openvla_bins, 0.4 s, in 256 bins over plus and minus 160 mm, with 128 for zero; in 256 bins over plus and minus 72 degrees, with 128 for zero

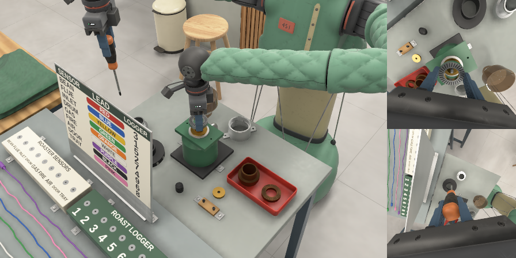R -228 -217 1031, 6 69 72, 17 -72 68, 29. L 15 -29 1154, 5 69 72, -5 -72 69, 56. Camera 989, -5 -69 -72

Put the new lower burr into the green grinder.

128 128 128 128 128 128 54 128 131 131 128 128 128 108
